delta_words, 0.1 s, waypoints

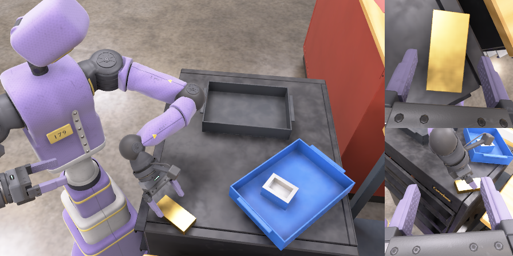R -293 617 418, 84 18 52, 55 -29 -79, 68. L -61 798 447, 49 77 -41, -65 0 -76, 68. Camera 856, 0 75 66, 100 0 0

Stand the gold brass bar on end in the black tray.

R right 1 away 1 tipaway 0 L right 8 down 38 near 7 tipaway 0
